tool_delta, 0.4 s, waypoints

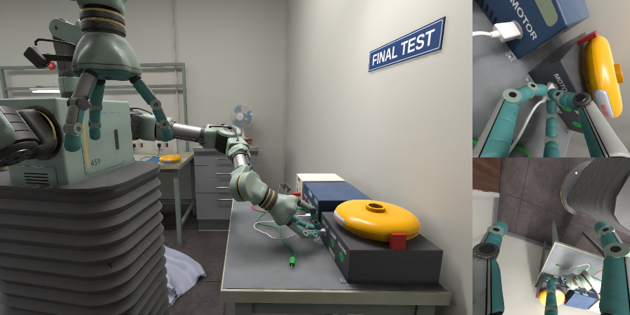R -197 35 400, 0 100 0, 19 0 98, 142, tips 0 -82 147, 71 41 147, -71 41 147. L 226 332 663, 85 52 -2, 52 -85 -1, 6, tips 0 2 144, 14 -7 144, -14 -7 144. Base. Camera 386, 0 18 98, 100 1 0

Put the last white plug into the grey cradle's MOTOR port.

R500500500500500500500 L502502504500500500499t500495497i471509481m530509480 B500500500
